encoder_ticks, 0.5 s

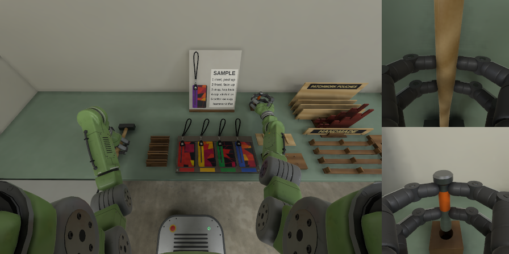R joints 24 15 39 21 121 -30 -20, 773 -399 912, 100 -1 -8, -1 -100 1, 8, tips 18 -13 130, 18 10 130, -18 11 130, -18 -12 131. L joints 24 -8 48 73 116 152 3, 451 360 849, -2 0 -100, 1 100 0, 17, tips 18 17 128, 18 -15 128, -18 -15 130, -18 17 130. Torso joints 700. Base. Head 0 54. Camera 108 0 1536, 58 0 -81, 0 -100 0
2326,2217,2489,2282,3423,1704,1819,8,18,-13,130,18,10,130,-18,11,130,-18,-12,131,2316,1956,2597,2881,3371,3775,2077,17,18,17,128,18,-15,128,-18,-15,130,-18,17,130,700,0,0,2048,2049,2667

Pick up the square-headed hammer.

2326,2182,2563,2268,3374,1714,1868,0,18,-5,125,18,-3,122,-18,-4,121,-18,5,121,2317,1936,2650,2868,3340,3815,2042,2,18,-1,117,18,14,107,-18,15,106,-18,-12,106,700,0,0,2048,2049,2667
